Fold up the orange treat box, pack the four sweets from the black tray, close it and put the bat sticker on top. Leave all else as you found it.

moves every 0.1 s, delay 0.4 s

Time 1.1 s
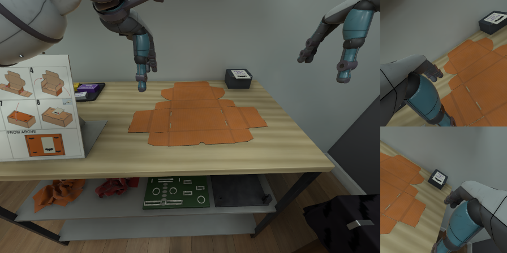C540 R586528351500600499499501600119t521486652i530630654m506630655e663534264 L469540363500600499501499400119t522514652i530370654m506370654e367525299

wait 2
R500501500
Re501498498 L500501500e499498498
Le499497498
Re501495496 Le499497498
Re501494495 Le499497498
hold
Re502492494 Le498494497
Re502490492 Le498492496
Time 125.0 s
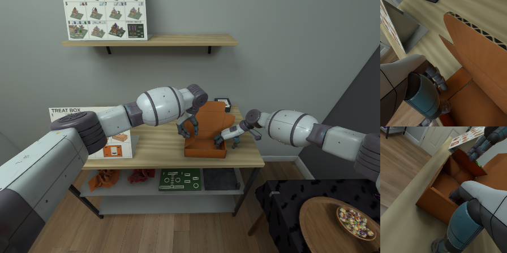C540 R557668409497599511400496508076t522510653i530606655m506607654e630574313 L506642406540591490589459480028t522464653i530413655m505418654e419574336

L480478503499500498500i500491500
Ri501503500 L467472504i501495501
L460477503499500498500i501501501e466487493
L455481504i500508501m500501500e463488490
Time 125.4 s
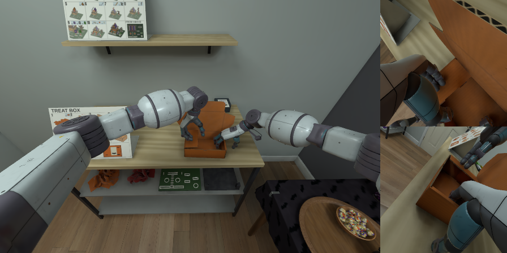C540 R556668409497599511400496508077t522510653i530607655m506607654e630574312 L511644406548587488585451481057t521479653i529399653m506404654e420577335

Ri501503500 L453484505499500498500i500509501e463491488
Ri501503500 L452491504499500498500i500508501e464495485
L451499504499500497500i500505500e466498483
L451507504499500497500e468501482
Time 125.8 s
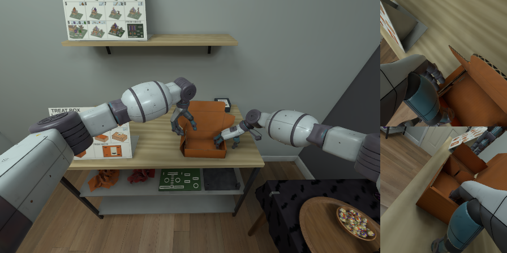C540 R556668408497599511400496508077t522510653i530607655m506607654e630574312 L496632406550586488584449481062t521480653i530394654m506403654e409572333

Ri501502500 L454512504499500497500e472503483
L472511503
L491503502
L501501501
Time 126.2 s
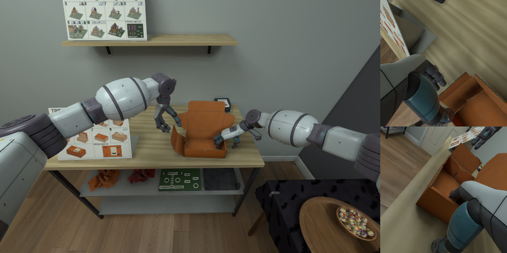C540 R556668409497599511400496508077t522510653i530607654m506607654e630574312 L475629408553584488582446481057t522480653i530403655m506404654e393570327

Ri501503501
hold
hold
L499503501
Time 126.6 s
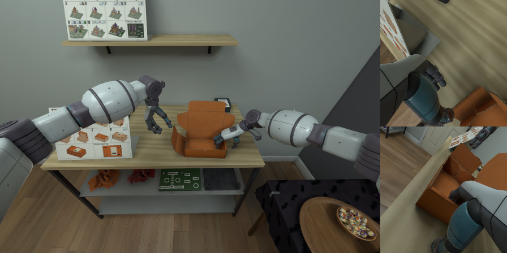C540 R557668408497599511400497508076t522510653i530606654m506607654e631574312 L466631408555583487581444482056t522480653i530404654m506404654e385571321

Ri500502501 L500504501
hold
hold
hold
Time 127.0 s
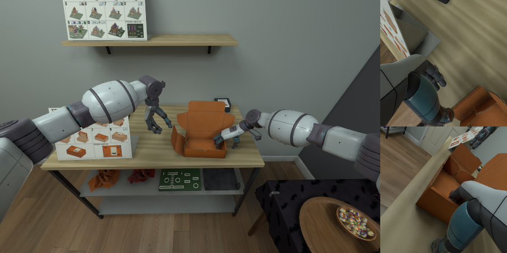C540 R556668409497599511400496508076t522510653i530606655m506607654e630574312 L466632408555583487581444482056t522480653i530404654m506404654e385571322

Ri501502500
Lt500503500i500496501m500504499
Lt499512501i497486502m500520488
Ri501502500 Lt500524501i494475501m501537465
Lt501526499i493474498m502535452
Lt501520497i495483496m502518458
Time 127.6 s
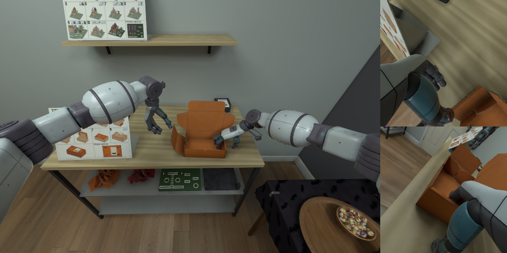C540 R556668408497599511400496508076t522510653i530606655m506607654e630574312 L466632408555583487581444482056t522480653i530404654m506404654e385571322

Ri501502500 Lt500512497i497492497m501506473
hold
Lm500501494
hold
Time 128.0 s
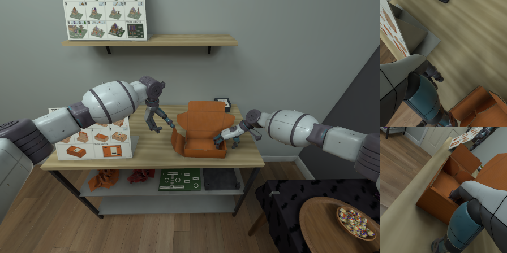C540 R556668408497599511400496508076t522510653i530606655m506607654e630574312 L466632408555583487581444482072t521502655i524379656m507440621e385571321

hold
hold
hold
hold
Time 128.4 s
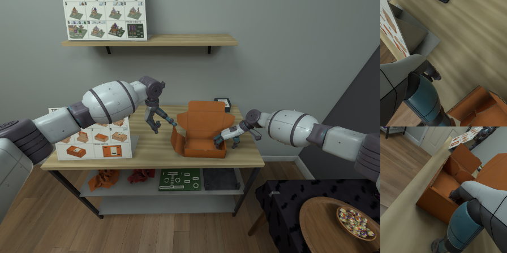C540 R556668408497599511400496508076t522510653i530606654m506607654e630574312 L466632408555583487581444482084t521514652i522374654m508446594e385571321

hold
hold
Ri501501500
hold
hold
Ri501501501
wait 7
L489510501499499499500t500491502i500503501
L478520500499497499500t500488502i500507501
L473524500499496498500t500486501i500510500
L475522501500496498500t500488500i500510500
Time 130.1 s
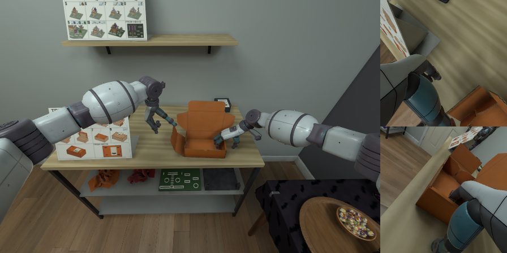C540 R556668409497599511400496508076t522510653i530606655m506607654e630574312 L466632408555583487581444482084t521514652i522374654m508446593e385571321

L480522501500497498500t500490500i500509500
Ri500502500 L487521501500498499500t500490500i500509500
L494521501500499499500t500489500i500511500
L500520501t500489500i500510500e500505498
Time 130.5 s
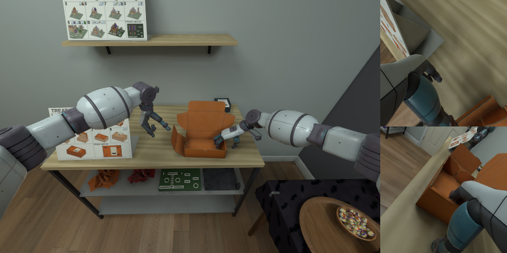C540 R556668408497599511400496508076t522510653i530606655m506607654e630574312 L457640408557581488580442486066t521501653i522384655m508446593e381574318

L503520501499500499500t500490500i500510500
L503519501t500498500i500503500
Ri501501501 L503519500500499498500t500502500
L506517500t500501500i500502500
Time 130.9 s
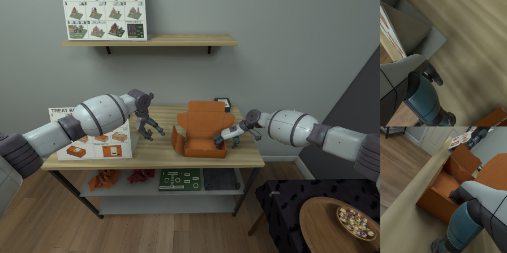C540 R556668408497599511400496508076t522510653i530606654m506607654e630574312 L452648408559580490579440488047t521488653i522396655m508446593e378578314

L513512500500500497500t500499500
L521508500499500495500t500493499i500508499m500500498
L525505500499500495500t500498500i500501500m501500500
Ri501502500 L525503500499500495500t500497500i500503500
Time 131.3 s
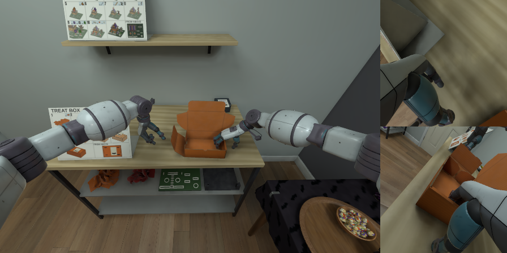C540 R556668408497599511400496508076t522510653i530606655m506607654e630574312 L454656407561579490578438488040t521484653i522401655m508446593e380581314

L524502499499500495500t500501500i500497500m500500501e507504503
L522501498499500495500e506503503
L521499497499499495500e504504501
L520498496499499495500e503504500
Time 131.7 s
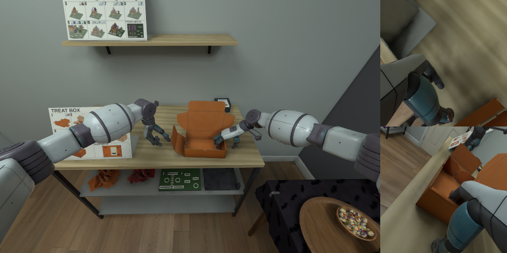C540 R556668408497599511400496508076t522510653i530606655m506607654e630574312 L463658407566575489574433489034t521480653i522406655m509446592e383585315

L519498495499499495500
L518497496499499496500
L517499498499500496500
L516501500500500497500
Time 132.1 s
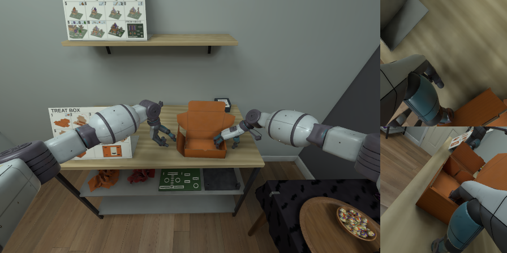C540 R556668408497599511400496508076t522510653i530606655m506607654e630574312 L473658405571569489569428490035t522480653i522404654m509446593e386586316

L515502501500500498500t499501501
L515501501499500498500
L516500500
L518500500500500501500
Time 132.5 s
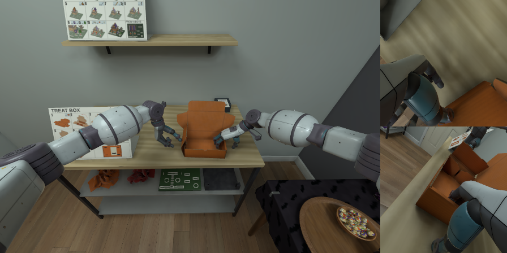C540 R556668408497599511400496508076t522510653i530606655m506607654e630574312 L481656403575565489564424492035t522480653i522404654m508446593e387588316

L518499500501500503500
L518499500501500505500
L518499500500500505500
L517500501500500505500t501500499e513494510
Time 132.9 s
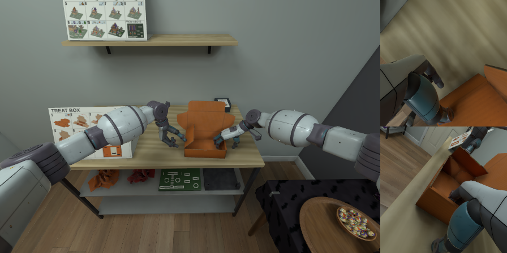C540 R556668408497599511400496508076t522510653i530606655m506607654e630574312 L487656403577563488563422492035t521480654i522404654m508446593e391590317

L510501501
hold
L500502501500500501500
hold
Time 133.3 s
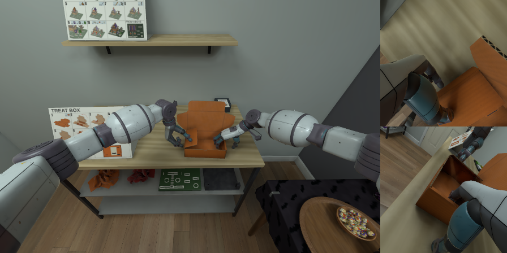C540 R556668408497599511400496508076t522510653i530606655m506607654e630574312 L494655402573567489567426491035t521480654i522404654m508446593e396589321

L501502502500500501500i500501500
L502504502501500507500i500505500
L504505501502500513500
L505506501502500516500t500500501i500504500
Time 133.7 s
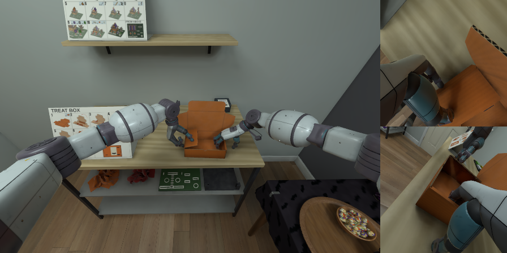C540 R556668408497599511400496508076t522510653i530606655m506607654e631574312 L496654402571569489569428491036t521481653i522404654m508446593e398588322

L505507500502500517500i500504500
L504506501502500517500i500504500
L504506501502500516500i500504500
L503506501502500514500t500494499i500504499
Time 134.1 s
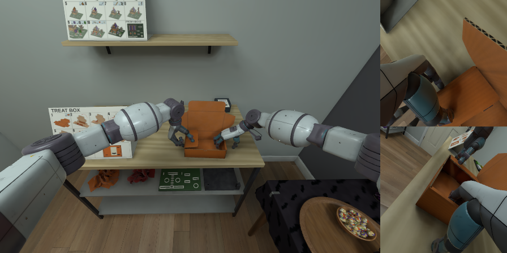C540 R556668408497599511400496508076t522510653i530606655m506607654e631574312 L496655402565576491575435490035t521481653i522407655m508446593e401586325

L502506501501500514500t501493499i501504499m500500498e522491510
L502506501501500514500t501492499i501505499m500500497
L502505502502500513500m500500497
L501505501501500511500m500500498
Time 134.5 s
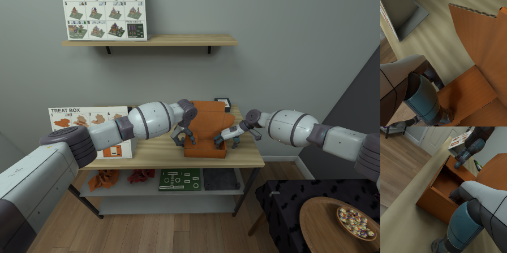C540 R556668408497599511400496508076t522510653i530606655m506607654e630574312 L497658402543590494589456488033t521482654i522411655m508446593e410583330

L500504501501500510500t501496500i500503500
L500504502501500510500t501496500i500503500m500500499
L501504502501500510500t501495500i500503500
L500504502501500510500i500503500
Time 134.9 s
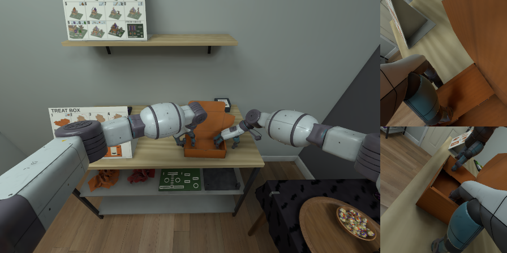C540 R556668409497599511400496508076t522510653i530606655m506607654e630574312 L497660402526597496596474487026t521476653i523415654m509446590e419580334

L501503502501499510500t501495500i500503500
L500502502502499511500t501495500i500503500
L501502502502498512500t501494500i501503500
L500502502501498512500t501494499i500503499e525496504
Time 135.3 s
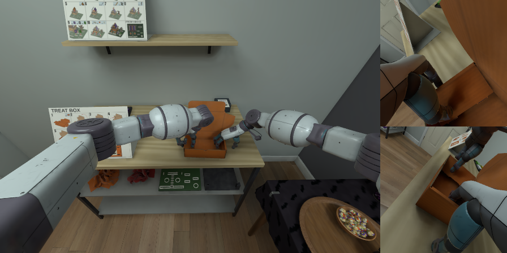C540 R556668409497599511400496508076t522510653i530606655m506607654e630574312 L496661402512599497598488487022t521474653i523418654m509446588e426579336

L500502502501498512500t501494499i500503500
L500502503501498511500t501494499i500503500
L500503502501498510500
L500502502501499507500t501494499i500503499
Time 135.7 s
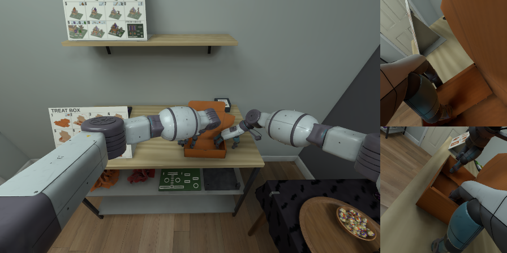C540 R556668409497599511400496508076t522510653i530606655m506607654e630574312 L496661403496600500599504489018t521472653i524421654m509446588e435579337

hold
Ri501500500
Li500502500
hold
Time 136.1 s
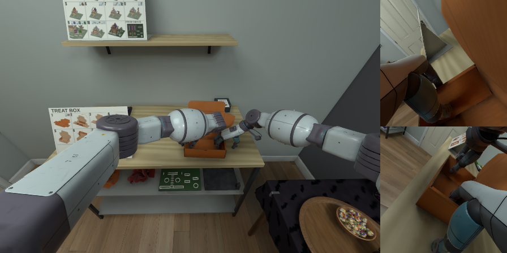C540 R556668409497599511400496508077t522510653i530607655m506607654e630574312 L496661403481598501598519491015t520470653i524423654m509446588e444578338

Ri501501501
Lt501494500i500502500
hold
Li500503499
